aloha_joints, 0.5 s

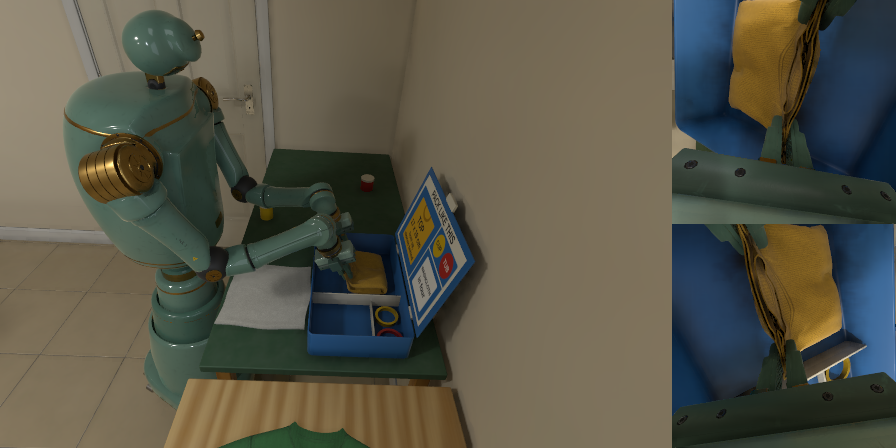R joints 25 -8 -17 87 147 97 80, 543 -74 827, 43 11 -90, 90 -4 43, 7. L joints 26 -10 -21 84 145 96 84, 543 45 827, 44 -10 -89, -90 -2 -44, 7. Torso joints 358. Base. Camera 473 -859 1597, 3 80 -59, 100 1 5
[0.459, -0.175, -0.368, 1.463, 2.532, 1.671, 1.458, 0.06, 0.439, -0.143, -0.304, 1.510, 2.564, 1.694, 1.396, 0.06, 0.358, 0.000, 0.000, 0.000]

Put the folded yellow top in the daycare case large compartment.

[0.548, -0.189, -0.331, 1.292, 2.567, 1.787, 1.402, 0.07, 0.532, -0.148, -0.286, 1.339, 2.579, 1.830, 1.343, 0.07, 0.358, 0.000, 0.000, 0.000]
